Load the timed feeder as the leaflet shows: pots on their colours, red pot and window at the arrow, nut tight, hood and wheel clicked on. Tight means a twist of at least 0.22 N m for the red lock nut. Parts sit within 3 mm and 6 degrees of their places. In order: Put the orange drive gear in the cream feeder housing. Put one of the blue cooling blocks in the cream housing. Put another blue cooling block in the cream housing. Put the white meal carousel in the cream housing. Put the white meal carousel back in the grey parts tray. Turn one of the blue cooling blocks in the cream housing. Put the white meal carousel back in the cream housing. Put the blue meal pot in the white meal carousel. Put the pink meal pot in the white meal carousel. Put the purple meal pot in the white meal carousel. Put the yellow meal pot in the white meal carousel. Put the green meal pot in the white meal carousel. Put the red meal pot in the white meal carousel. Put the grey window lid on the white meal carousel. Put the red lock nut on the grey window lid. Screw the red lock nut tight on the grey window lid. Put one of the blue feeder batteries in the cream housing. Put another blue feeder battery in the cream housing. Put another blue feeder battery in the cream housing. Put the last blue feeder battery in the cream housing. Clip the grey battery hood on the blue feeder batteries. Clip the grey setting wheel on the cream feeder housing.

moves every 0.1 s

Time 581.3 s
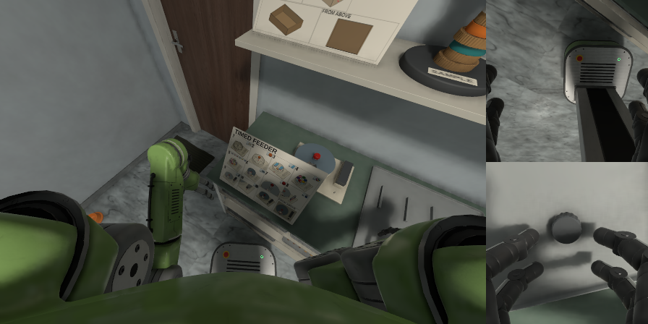C557 R640686267496600504423500436050t519467647i518533647m482533647r482467646e568634247 L449650309499600500600501495126t518574647i518426647m482426647r482574647e450613237

R499511500
R499507499
R499503499
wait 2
Rt499503500i500497500m500497500r500503500
R499500500t499509500i500492500m500492500r500508500
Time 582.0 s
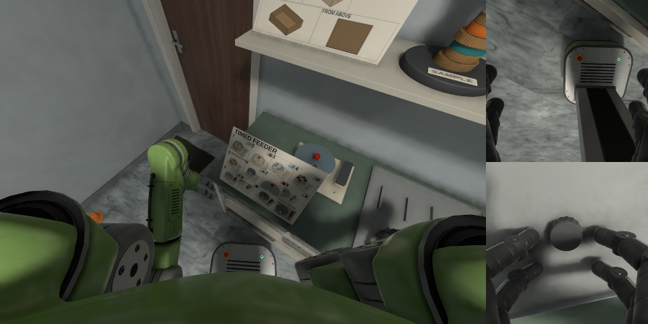C557 R640689267496600504423500436049t519467647i518532647m482532647r482468646e568635247 L449650309499600500600501495126t518574647i518426647m482426647r482574647e450613237

Rt500513500i500488500m500488500r500512500
Rt500513500i500488500m500488500r500512500
Ri500488500m500488500r500512500
Rt500500499i500500499m500495500r500505500
Rt500500499i500501499m500495500r500505500
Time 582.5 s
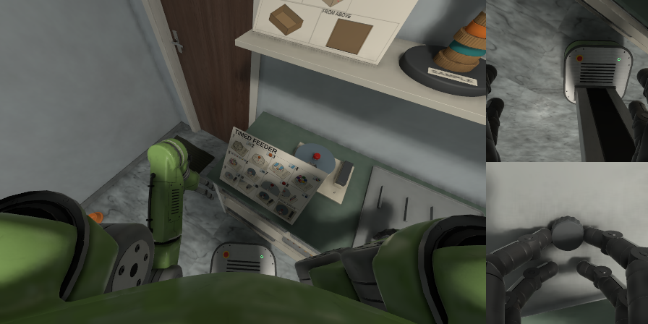C557 R640689268497600504423500436028t518479648i518522648m482516647r482483647e568635247 L449650309499600500600501495126t518574647i518426647m482426647r482574647e450613237

Rt500516495i500480493m500485494r500515494
Rt500527488i500464483m500470483r500530483
R499498499t500535481i500452471m500463473r500537473
Rt500532483i500455474m500473481r500527481
Rt500529485i500457476m500475484r500524484
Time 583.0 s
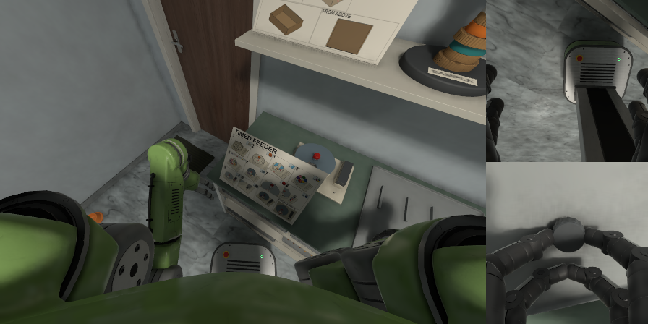C557 R640688267496600504423500436023t518482646i518522646m482505641r482495641e568635247 L449650309499600500600501495126t518574647i518426647m482426647r482574647e450613237

Rt500528486i500459478m500476486r500523486
R499499500500499500500m500477486
R498495503500497500500t500527486i500460479m500478486r500522487
R496490507500494500500
R493488514500487499500t500527487i500461480m500478487r500521487
R489489520500480500500
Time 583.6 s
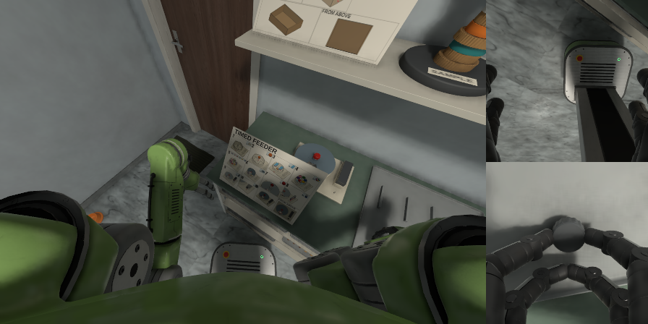C557 R638686270497600503430500429024t518482646i518522646m482505642r482495641e567634248 L449650309499600500600501495126t518574647i518426647m482426647r482574647e450613237

R486489527500473500500t500526487
R484489531500470500500m500479487
R483489534501468500500
R483489534501467501500
R483489534500466501500
